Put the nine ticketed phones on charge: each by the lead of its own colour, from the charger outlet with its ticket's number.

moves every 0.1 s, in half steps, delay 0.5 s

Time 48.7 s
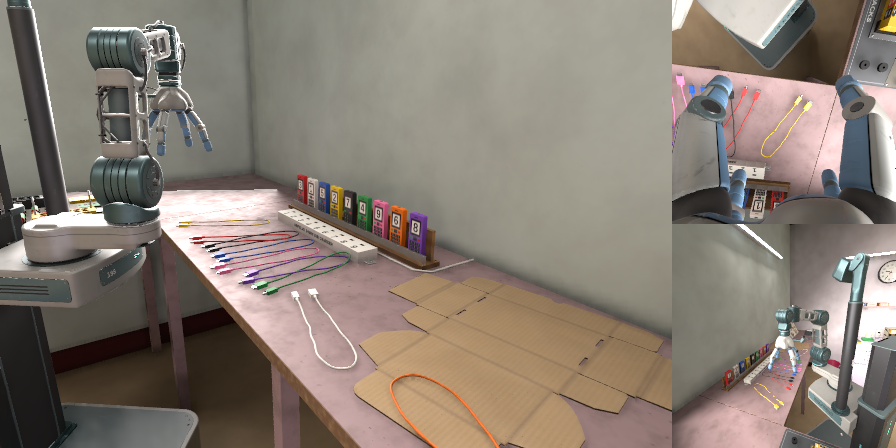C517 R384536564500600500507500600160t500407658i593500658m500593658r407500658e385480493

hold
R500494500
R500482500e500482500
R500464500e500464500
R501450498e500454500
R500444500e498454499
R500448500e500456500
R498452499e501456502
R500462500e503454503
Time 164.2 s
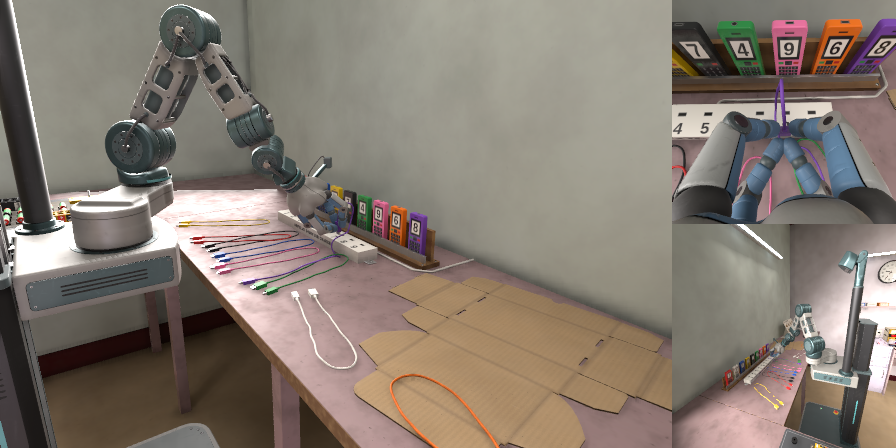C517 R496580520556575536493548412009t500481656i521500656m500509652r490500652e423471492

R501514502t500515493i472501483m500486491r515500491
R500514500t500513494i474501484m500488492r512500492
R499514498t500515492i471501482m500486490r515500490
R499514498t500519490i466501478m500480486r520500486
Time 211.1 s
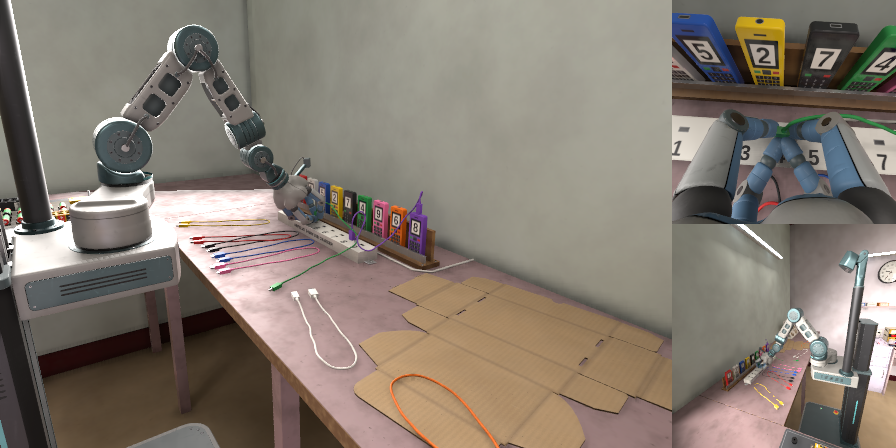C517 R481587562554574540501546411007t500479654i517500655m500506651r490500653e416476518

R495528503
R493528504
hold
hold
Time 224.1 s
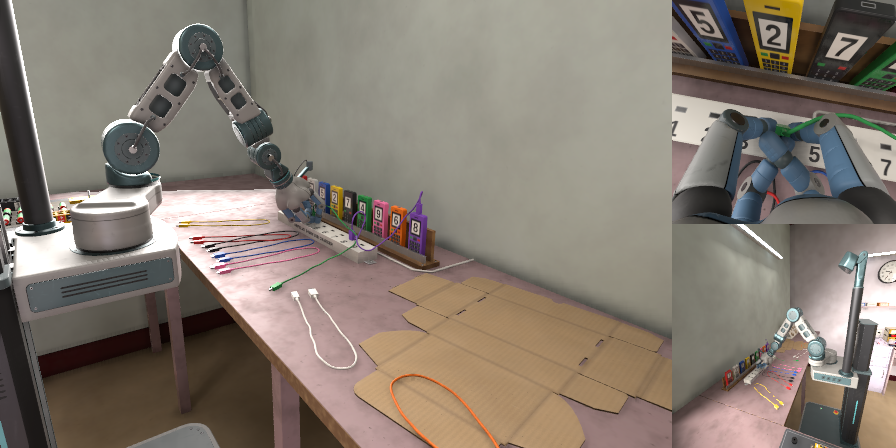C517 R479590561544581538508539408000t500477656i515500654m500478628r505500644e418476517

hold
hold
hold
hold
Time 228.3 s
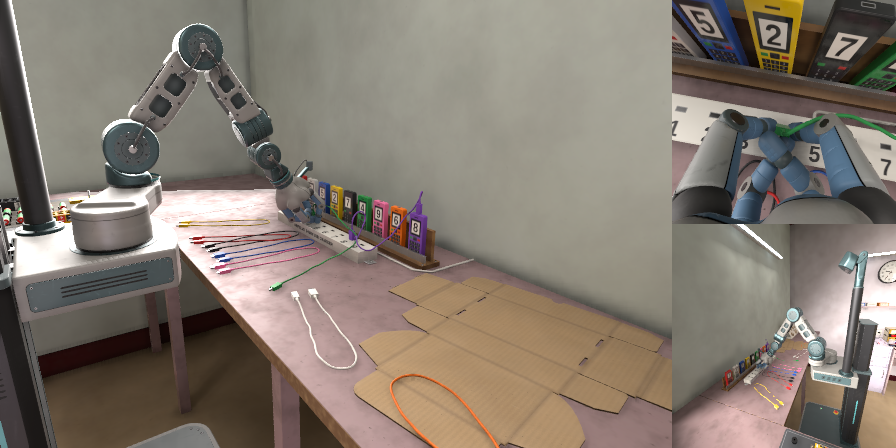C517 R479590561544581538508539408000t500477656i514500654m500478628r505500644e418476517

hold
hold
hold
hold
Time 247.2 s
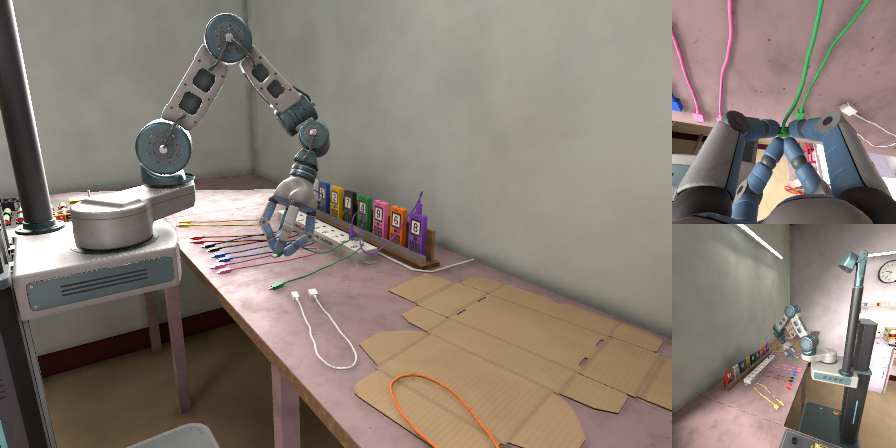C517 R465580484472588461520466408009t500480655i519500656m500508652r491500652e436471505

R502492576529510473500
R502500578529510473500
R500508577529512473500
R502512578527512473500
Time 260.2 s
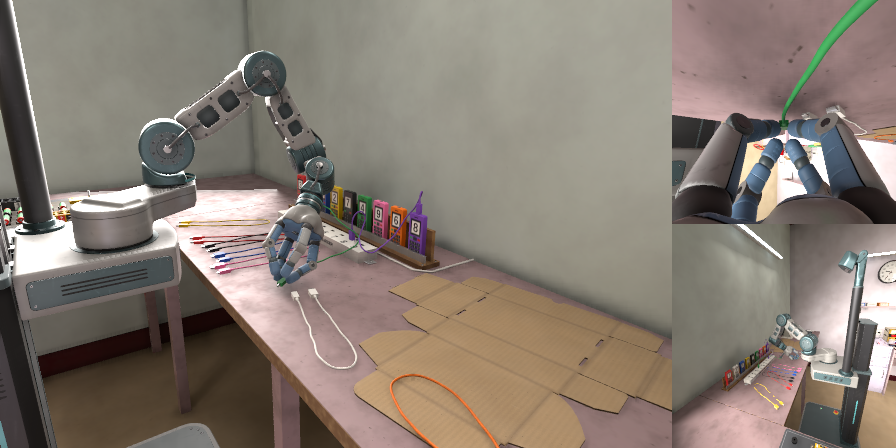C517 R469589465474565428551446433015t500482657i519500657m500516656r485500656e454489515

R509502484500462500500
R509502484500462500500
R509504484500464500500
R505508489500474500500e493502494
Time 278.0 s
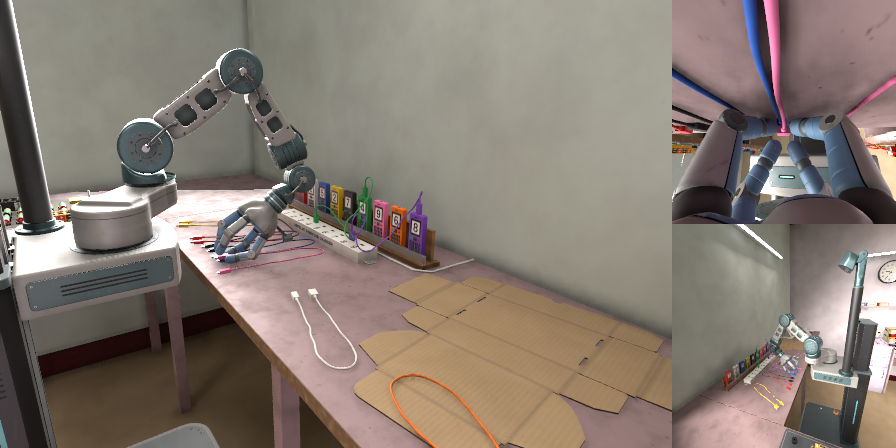C517 R428593506430564468489445417023t500477656i523500656m500519656r482500656e441488517

hold
Rt500503499i494500498m500499500r501500500
Rt500509496i484500492m500490494r510500494
Rt500517491i472500483m500478485r522500485
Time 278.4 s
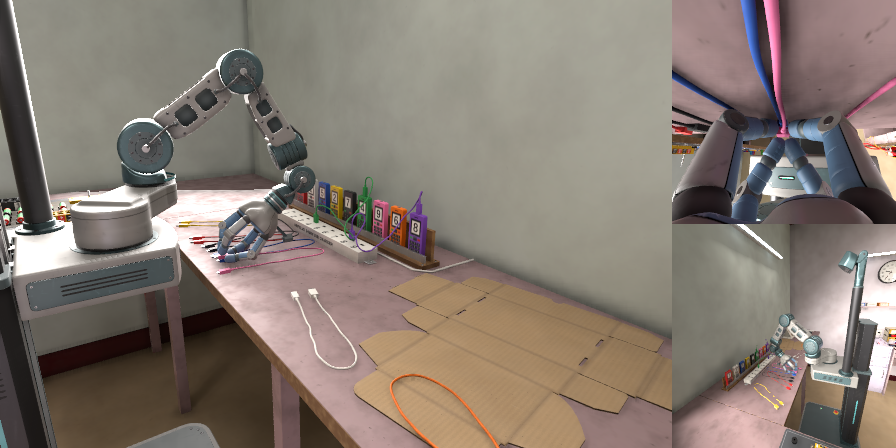C517 R428594506431564468488446417013t500478655i520500655m500511652r491500652e441488517

R500496500501500498500t500520489i469500480m500475482r525500482
R499486498503500497500t500514493i478500487m500484490r515500490
R501472498505498491500t500512494i481500489m500487492r512500492
R505458497507498483500t500516492i476499486m500482489r516500489
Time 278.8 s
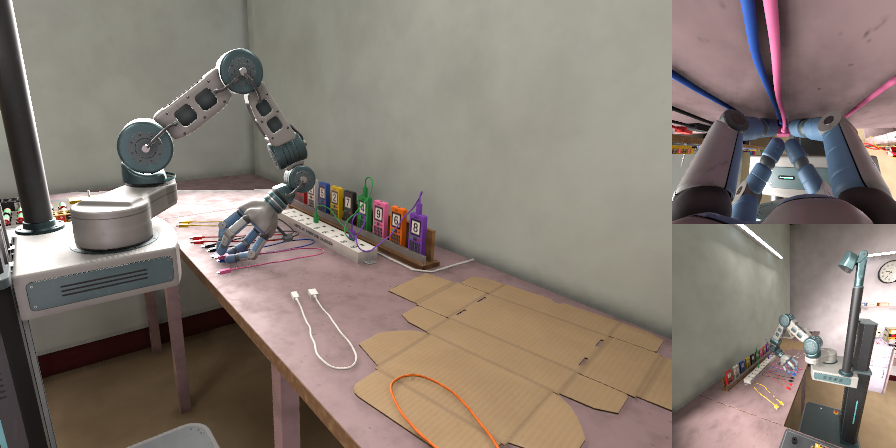C517 R428593506431564468488446417016t500478655i521500656m500513654r489500654e441488517

R517452499511498476500t500519490i472499482m500478485r521500485
R534458500515498471500i472499482
R550466500516498469500i472499482
R559472499514496467500i472499482
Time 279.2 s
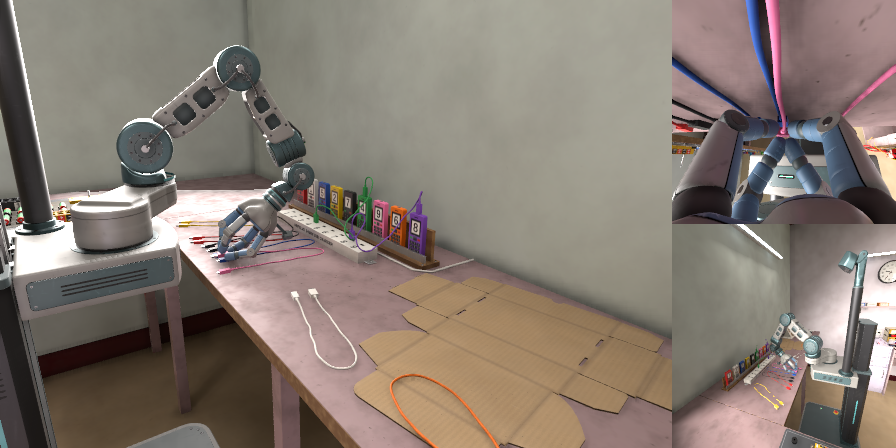C517 R428592506432566469487447416012t500479655i519500655m500510652r493500652e439487516

R561476498514496467500
R561476500517496465500
R561476500519496466500
R561478500519496466500
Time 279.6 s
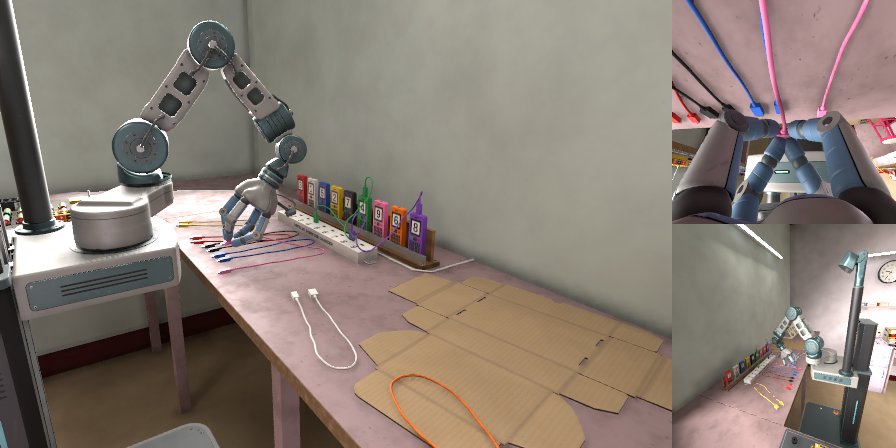C517 R433583506446580474480458411012t500479655i519500655m500510652r493500651e427475511

R561480500519496466500
R563482500519496466500
R563486498519496466500i472499482
R563496498519496466500t500520489i470499480m500476483r522500483
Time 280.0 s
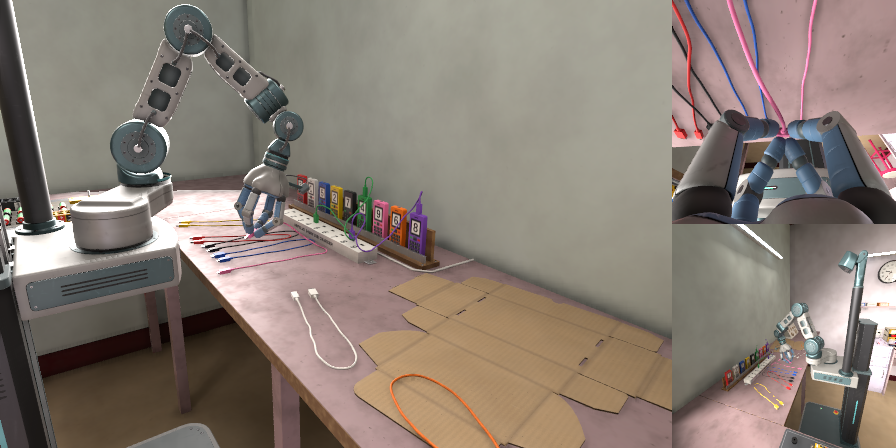C517 R447578506469594484474475407012t500479655i519500655m500510652r493500651e417468506

R565504501519496466500t500523486i466499476m500473479r526500479
R565510501519496466500t500526484i462499472m500469475r529500475
R565512499521496467500t500527483i461499470m500468473r531500473
R563512498521496467500i461499470
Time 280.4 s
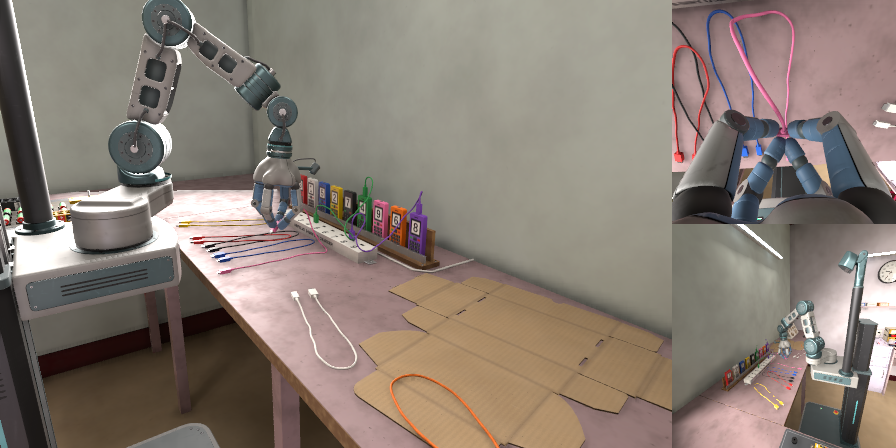C517 R461574506493600497473495404012t500479655i519500655m500510652r493500651e410465501

R565512499521496465500i461498469
R564514503521496465500i461498469e537518476
R565516501521496467500i461498469
R562514502520496468500i461498470
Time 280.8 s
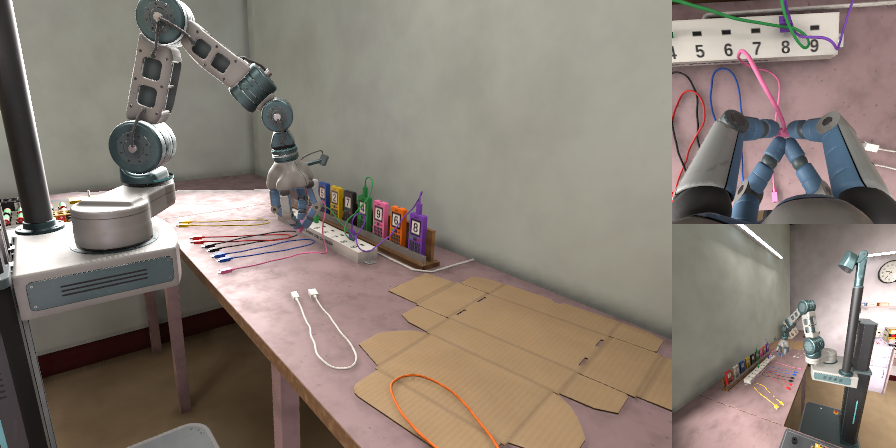C517 R476575507518598510477514404011t500479655i518500655m500510652r493500651e409464498

R554512502518498474500i461498470
R537510501514498481500i461498469
R519506499507498490500i461498469
Rt500525485i464498473m500470476r528500476
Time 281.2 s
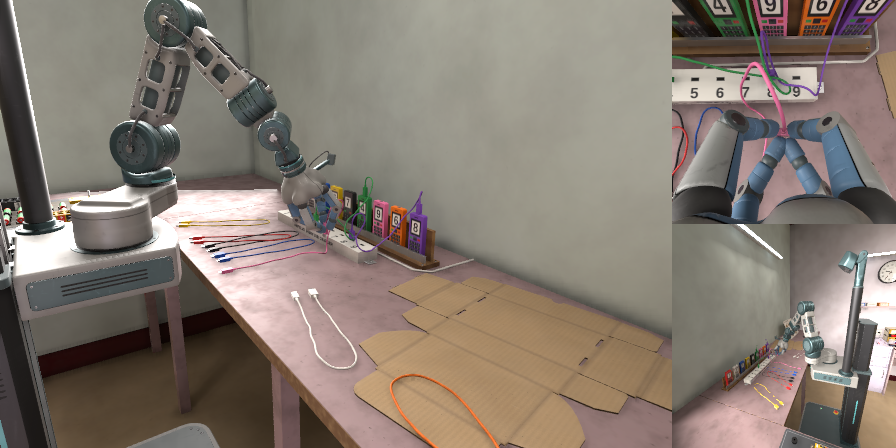C517 R490577508540588525486533407011t500479655i518500655m500510652r493500651e415466494

R502500501501500498500t500520489i470498480m500476483r522500483
Rt499518490i473497482m500479485r519500485
Ri473497483
Ri472497482
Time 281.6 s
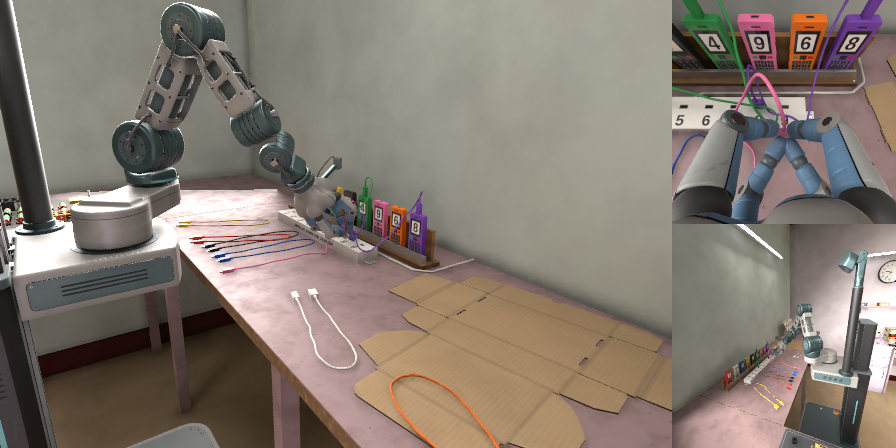C517 R500579508553577535494545411011t500479655i518500655m500510652r493500651e426470488

Ri472497482
Ri472497482
Ri472497482
Rt499519490i472497482
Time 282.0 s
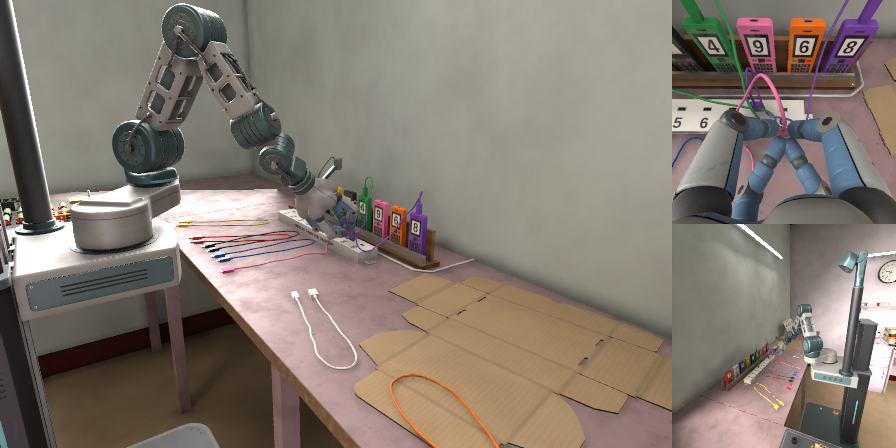C517 R501579508554576536495546411012t500479655i518500655m500510652r493500651e427471487

Rt499519490i472497482
Rt499520488i470497480m500476482r522500483
R507504504t499522487i468497478m500474480r524500481
R516506509499500502500t499522487i468497477
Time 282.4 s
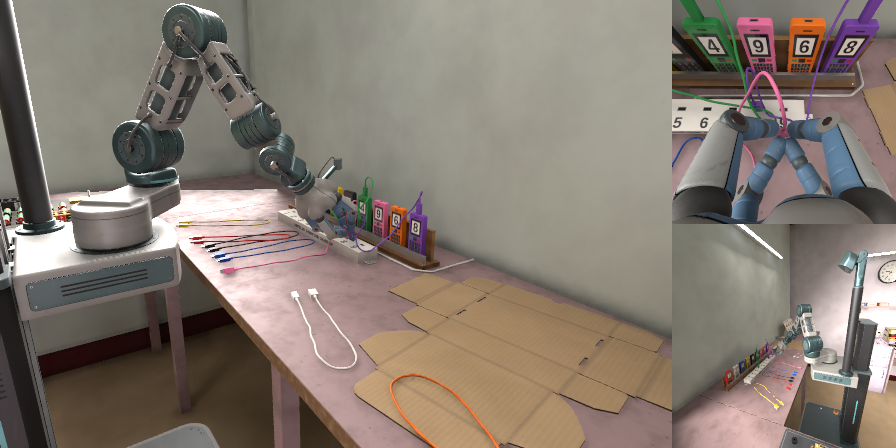C517 R501579508554576536495546411012t500479655i518500655m500510652r493500651e427471487

R528512517497500503500t499522487i468497477
R541516525494498505500t499522487i468497477
R542520527494498505500t499524486i466497475m500472478r526500479
R535518523496500505500t499524486i466496475
R521516515i465496474m500471477r527500478
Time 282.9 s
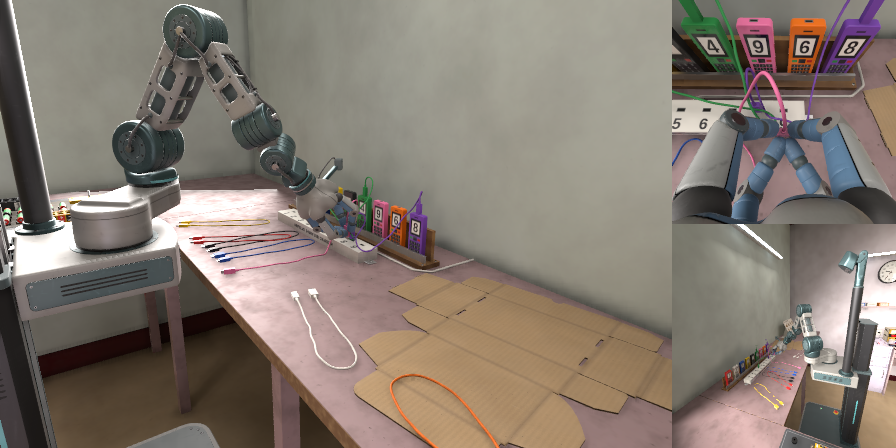C517 R502580509554576536495545411011t500479655i518500655m500510652r493500651e427471487

R508516507t499522487i468496477m500474480r524500481
R504518501498500499500t499522487i468496477
R502518501t499524486i466496475m500472478r526500479
R500518500t499527483i461496470m500468473r530500474
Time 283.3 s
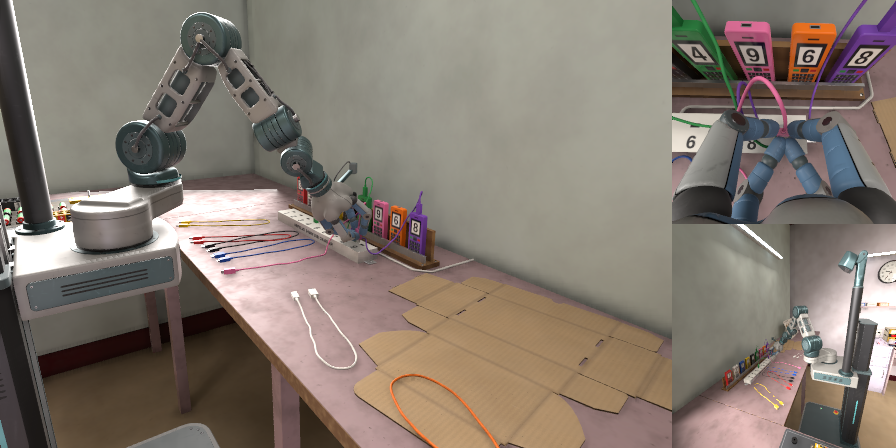C517 R510584513551579534494542410011t500479655i518500655m500510652r493500651e434474490

R500518500t499530480i458497465m500464468r534500469
Rt499531478i456497462m500463465r535500466
Rt500531479i456500461
hold
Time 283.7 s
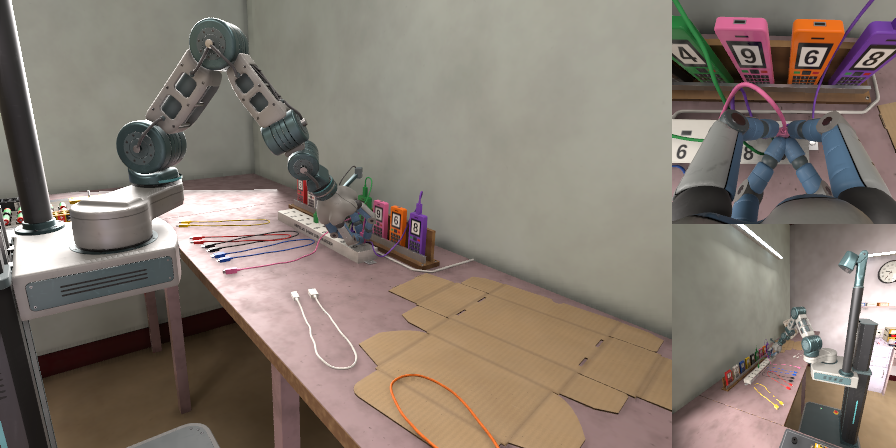C517 R512586515551580533494542409012t500479655i518500655m500510652r493500651e437476491

hold
R500522500
R500526500
R499526502
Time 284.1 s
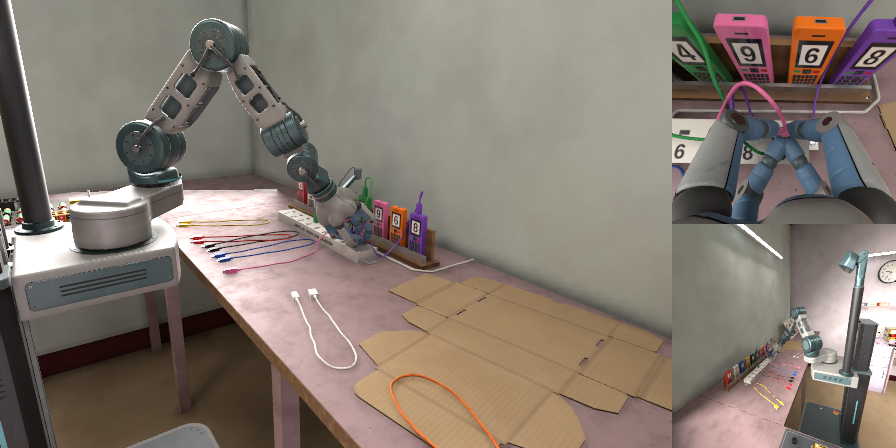C517 R512587515551579533494542409011t500480654i518500655m500509652r494500651e438477491

R501522502
R503518503
hold
R503520503
R501520502
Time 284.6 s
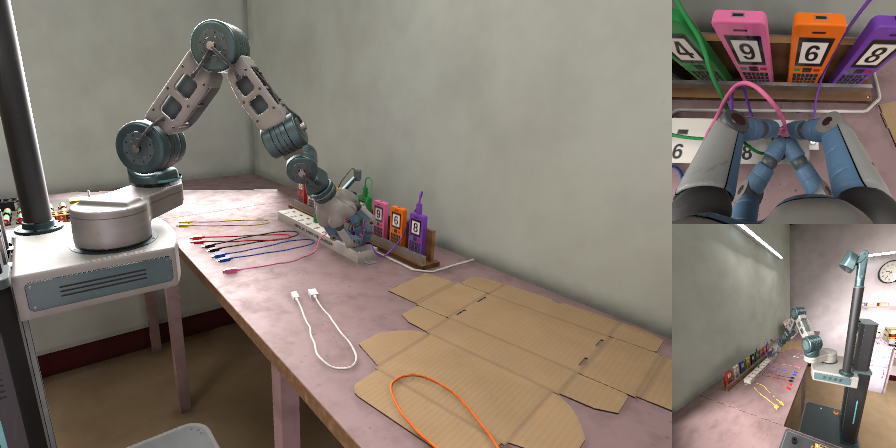C517 R512588515552579533494542409011t500480654i518500655m500509652r494500651e439477491

hold
hold
R502524501
R502528501
R502530501
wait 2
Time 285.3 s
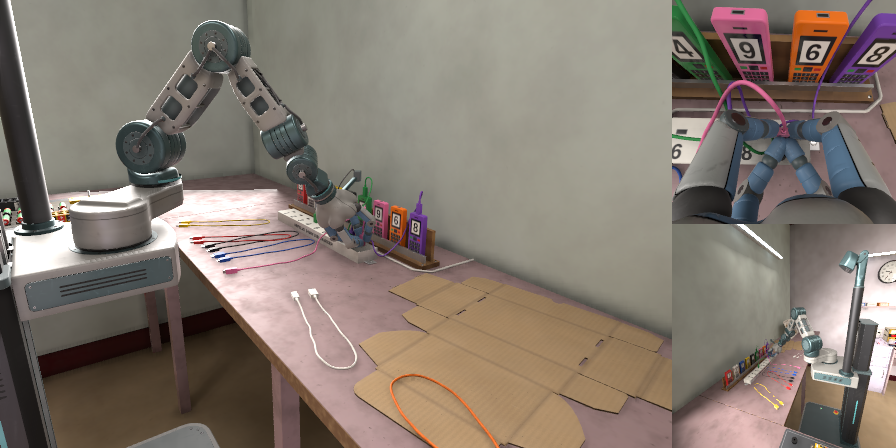C517 R512588515552579533494542409011t500480654i518500655m500510652r494500651e439478491

R502520501
R502510501
R502502501
R502496501
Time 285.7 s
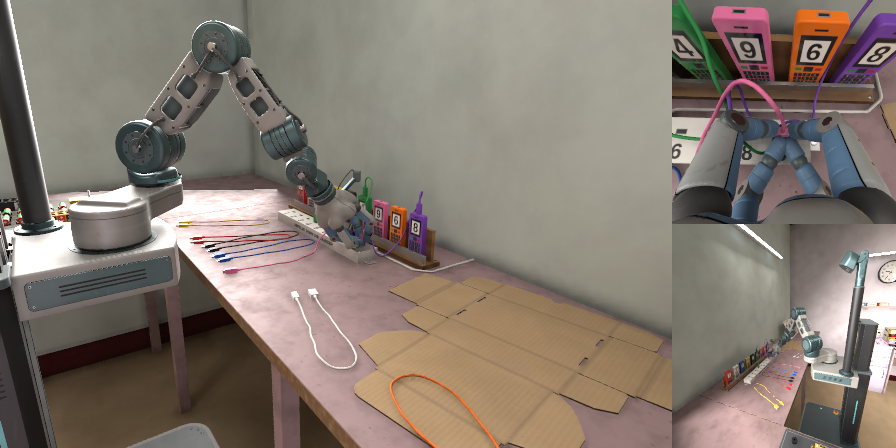C517 R511588515552578534495542409011t500479654i518500655m500510652r494500650e439478491

R502496501
hold
hold
R501502498t500517491i474500484m500479485r520500486
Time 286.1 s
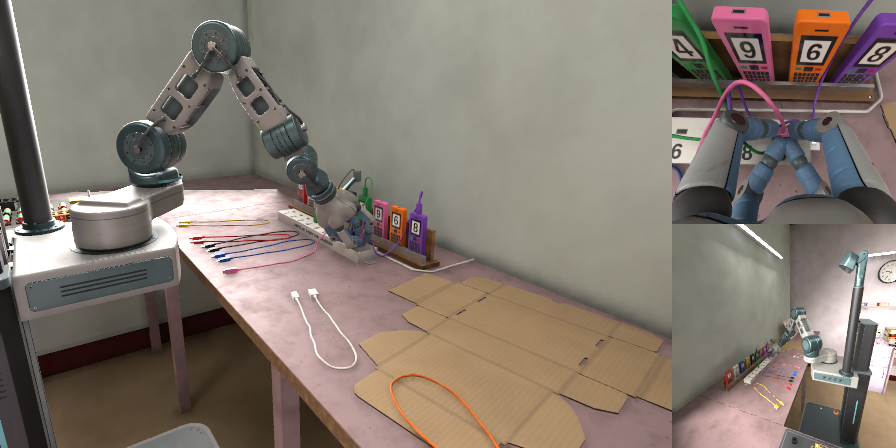C517 R511588515551579533494541409011t500479654i518500655m500510652r494500650e439478491

R501506498t500499500i501500500m500501500r501500500
Rr499500500
hold
R497502497
R490498493
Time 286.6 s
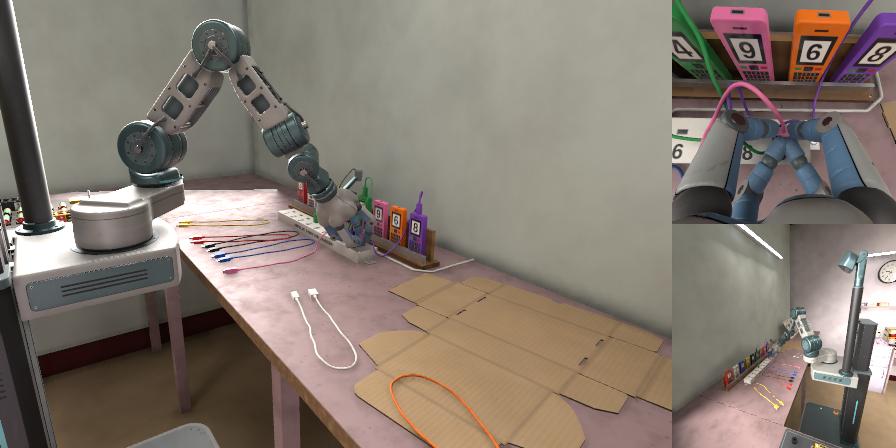C517 R511588515550580532494541409011t500480654i518500655m500510652r494500650e438477491

R476490482
R464480474
R451470469501500504500t500503499i497500499
R442468470497500510500t500501500i501500500m500505501r493500501e439470496
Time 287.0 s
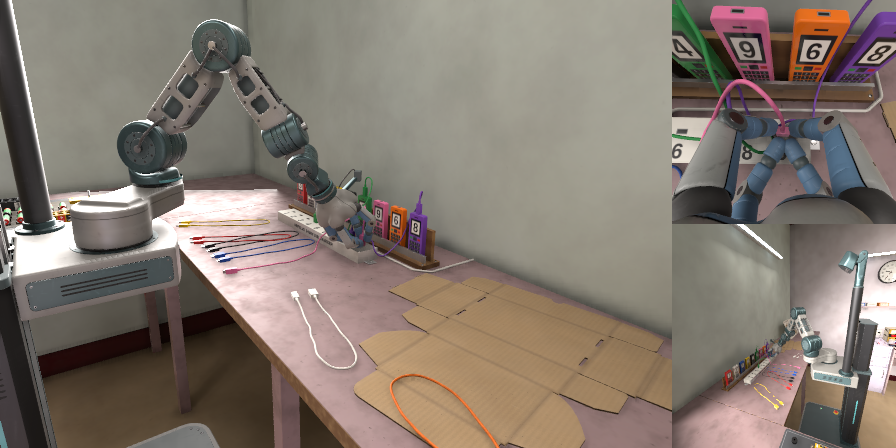C517 R511588515551580533494541409016t500477655i520500655m500512653r491500652e439477491

R434470470491500516500t500499502i504500502m500509503r489500504
R426474474487500523500t500497502i505500502m500510503r487500504
R423478477483500528500t500497502i505500502m500508503r490500504
R423482479480500532500m500505502r493500503
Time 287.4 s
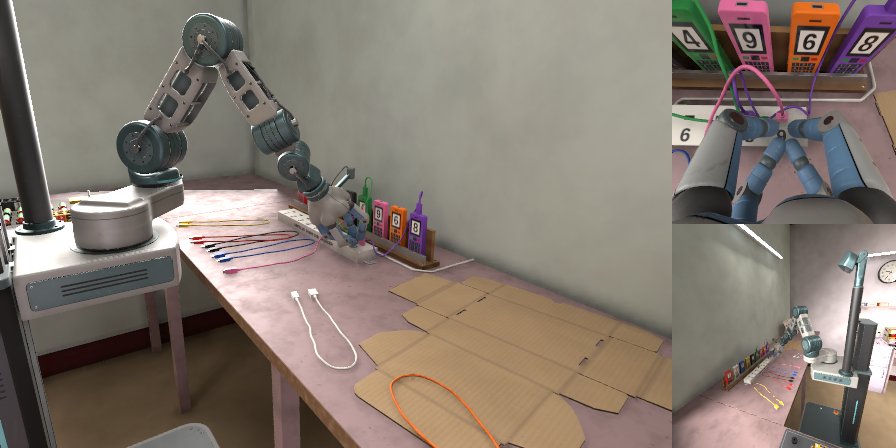C517 R506585511551580533493541409015t500478654i520500655m500513653r491500652e435475490

R422482481478500533500t500498501
R423482479478500533500m500502501r497500501
R425484479478498533500
R424490481478500533500
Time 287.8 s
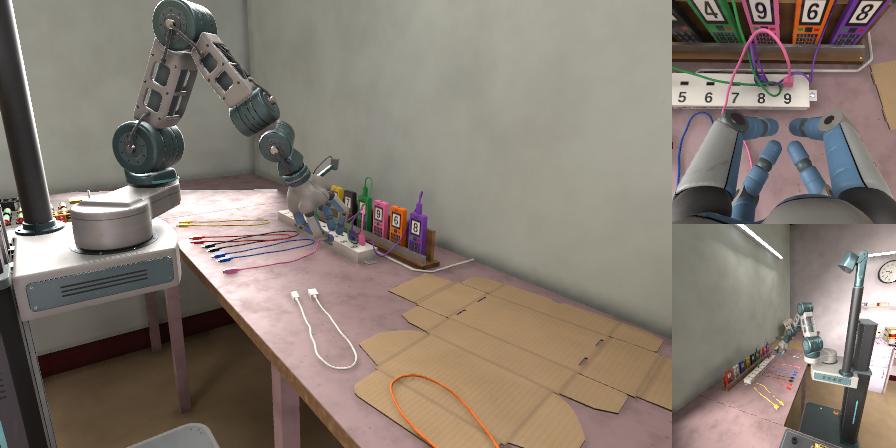C517 R491579504540588527488534407025t500477656i523500656m500521656r481500655e421468490

R424498481478500533500
R424506481478500533500
R424512481478500533500
R424518481478500533500
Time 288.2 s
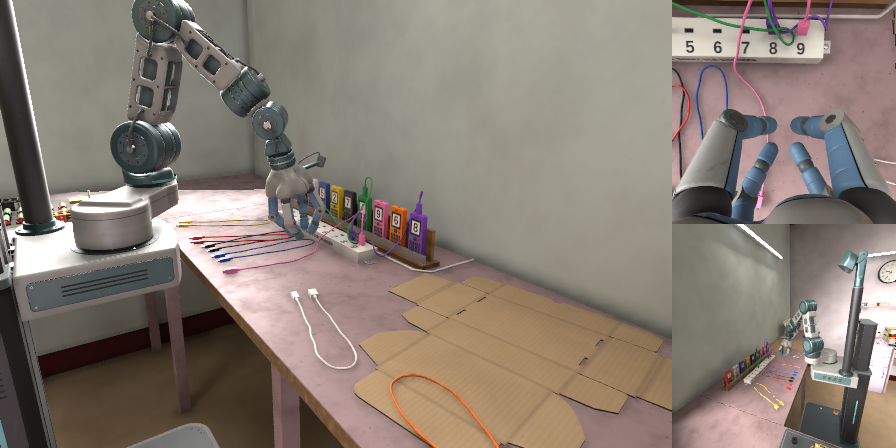C517 R474576499519597513483516403030t500475657i525500657m500524657r475500657e409464494

R424520481478500533500
R426520482478500533500
R430518483480500532500
R436518485481498528500
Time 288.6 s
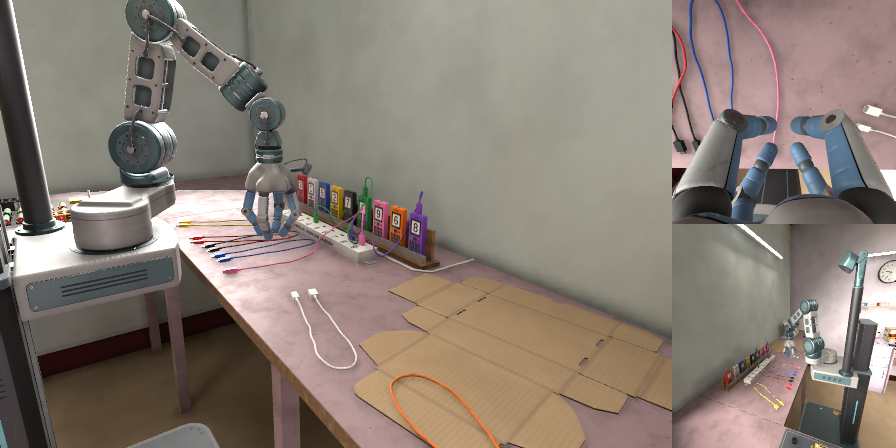C517 R457576495497600497482497402031t500475657i525500657m500525657r475500657e405463497

R452514487485498521500
R469508493492500512500
R487504496496500505500
hold
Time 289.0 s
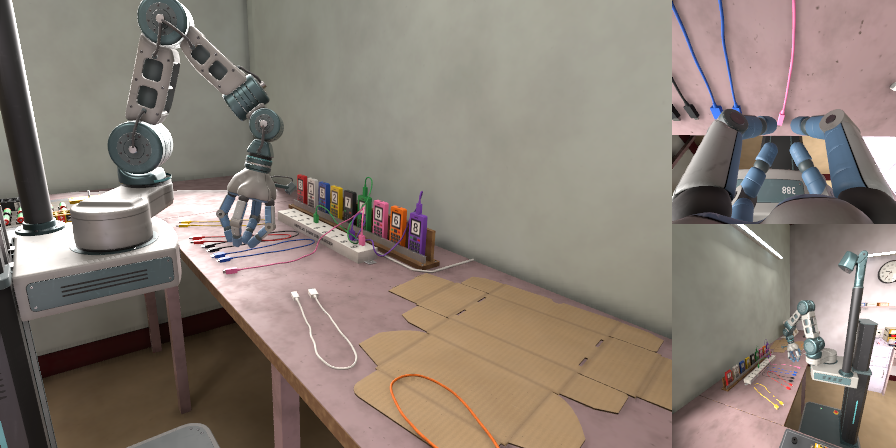C517 R441580490474595482485477404031t500475657i525500657m500525657r475500657e409464500

hold
hold
R504504501496506507500
R506508500492510514500e543524511
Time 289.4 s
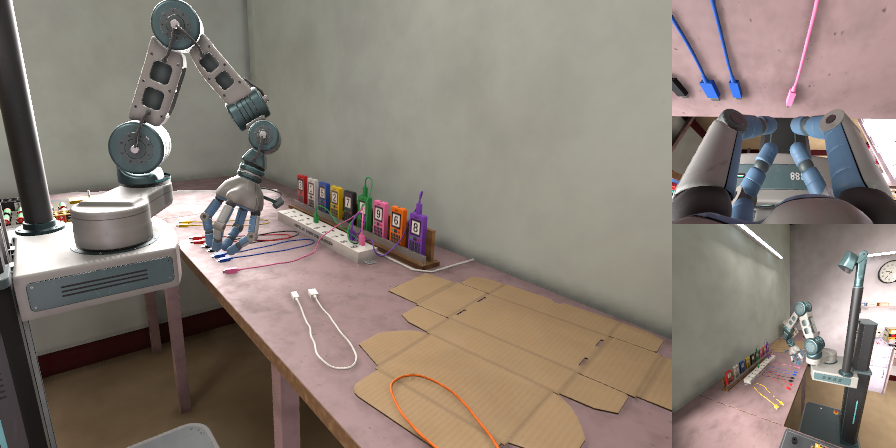C517 R431582488462589474489468406031t500475657i525500657m500525657r475500657e413466502

R510512501487514521500
R512516502484518526500
R515518498483520530500
R515520498484520531500
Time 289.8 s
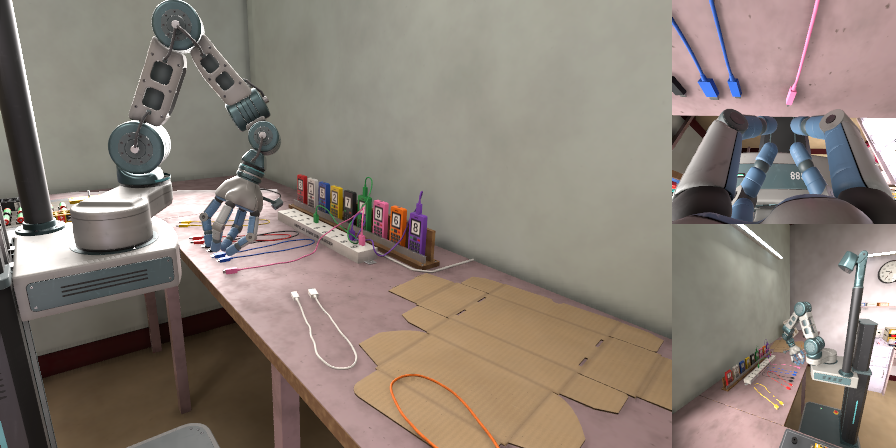C517 R431582488461588473489467406031t500475657i525500657m500525657r475500657e414467502

R511522499491516524500
R509524498493512517500
R506522493497506510500
R505516491
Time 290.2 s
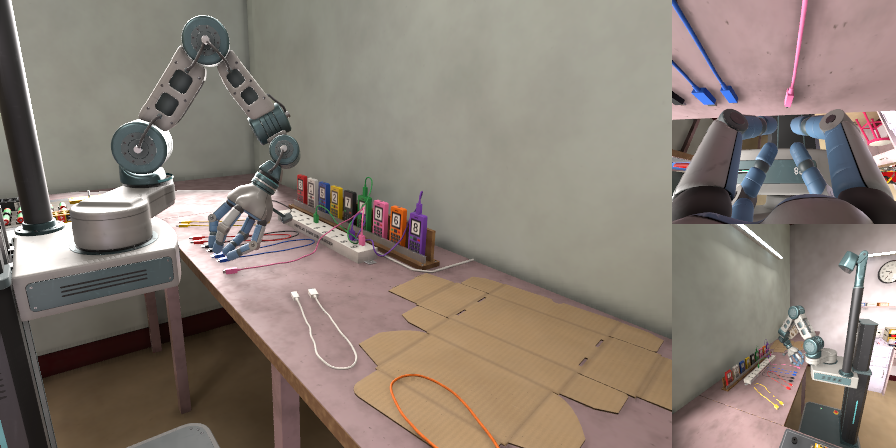C517 R433585488444577470485455412031t500475657i525500657m500525657r475500657e427473505

R505508485
R506502481
R508494481
R507486485
